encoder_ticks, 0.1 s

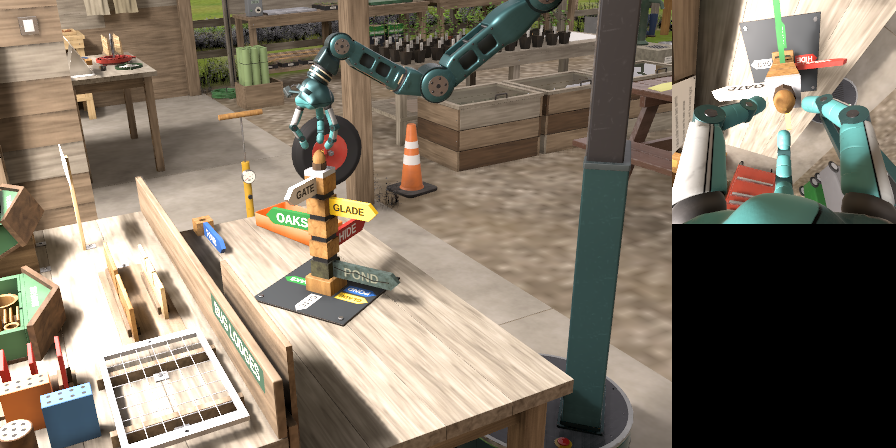R joints -30 46 76 8 -83 170, 573 305 426, 0 0 -100, -74 -67 0, 49, tips 0 -33 152, 28 16 153, -28 16 153. Torso joints 825. Base. Camera -121 1880 892, 36 -86 -38, -93 -37 -5
1702,2572,2912,2134,1106,3979,49,0,-33,152,28,16,153,-28,16,153,825,0,0,2048

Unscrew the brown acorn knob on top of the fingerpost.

1702,2564,2903,2135,1122,3976,46,0,-31,152,25,14,152,-25,14,152,825,0,0,2048
